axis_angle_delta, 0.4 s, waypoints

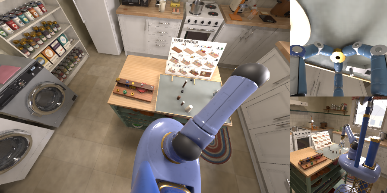R 472 -360 9, 0 0 -100, 100 -10 0, 22, tips 0 -20 131, 16 8 131, -17 10 131. Base. Camera 6 162 711, 49 9 -87, 18 -98 0

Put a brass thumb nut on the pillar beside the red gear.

position: -0.1 1.9 2.8; rotation: 0.00 0.00 1.00 7.0; gripper: 0.7; thumb: 0.0 1.0 -0.6; index: -1.4 -0.7 -1.0; middle: 1.6 -0.9 -1.1
base: 0.0 0.0 0.0
